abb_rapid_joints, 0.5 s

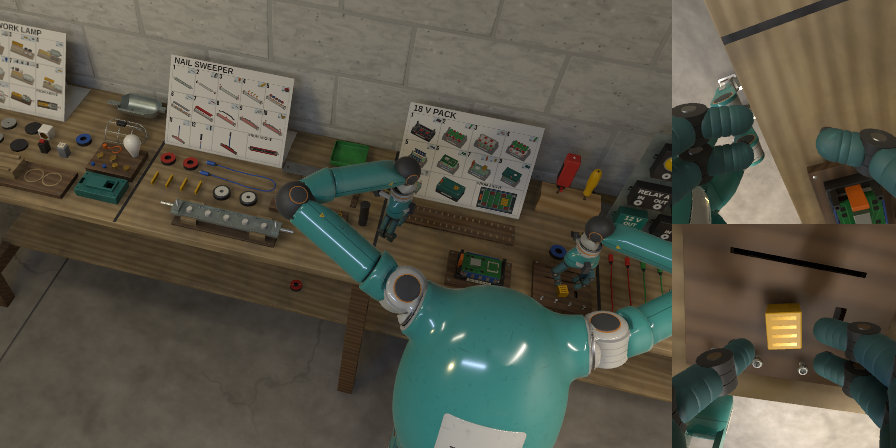R joints 94 82 -69 130 -83 85 -33, 380 -229 74, 0 1 -100, 22 -97 0, 35, tips 0 -26 146, 12 26 147, -12 25 147. L joints 135 99 -99 132 -66 86 36, 343 282 173, 0 0 -100, 93 -37 0, 33, tips 0 26 129, 12 -24 131, -12 -24 131. Torso joints 438. Base. Camera -785 262 1485, 64 11 -76, 23 -97 6
T_ROB_R: MoveAbsJ [94.1,82.3,-69.0,130.0,-83.3,84.5,-33.3], vmax, fine, tool0;
T_ROB_R: g_MoveTo 34.9;
T_ROB_R: Set_thumb [0.0,-26.5,145.7];
T_ROB_R: Set_index [11.5,25.5,146.9];
T_ROB_R: Set_middle [-11.5,25.5,146.7];
T_ROB_L: MoveAbsJ [135.3,99.2,-99.5,132.5,-66.3,86.5,36.0], vmax, fine, tool0;
T_ROB_L: g_MoveTo 33.0;
T_ROB_L: Set_thumb [0.0,26.1,129.2];
T_ROB_L: Set_index [11.5,-24.0,130.6];
T_ROB_L: Set_middle [-11.5,-24.1,130.7];
Set_torso [437.7];
Set_base [0.0,0.0,0.0];

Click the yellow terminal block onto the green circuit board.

T_ROB_R: MoveAbsJ [91.5,81.1,-72.9,130.0,-88.4,80.7,-32.9], vmax, fine, tool0;
T_ROB_R: Set_thumb [0.0,-26.6,145.7];
T_ROB_R: Set_index [11.5,25.6,146.9];
T_ROB_R: Set_middle [-11.5,25.9,146.6];
T_ROB_L: MoveAbsJ [135.2,99.1,-99.6,132.5,-66.4,86.3,36.0], vmax, fine, tool0;
T_ROB_L: g_MoveTo 33.7;
T_ROB_L: Set_thumb [0.0,26.0,129.3];
T_ROB_L: Set_index [11.5,-24.3,130.7];
T_ROB_L: Set_middle [-11.5,-24.3,130.7];
Set_base [-0.1,0.0,0.0];
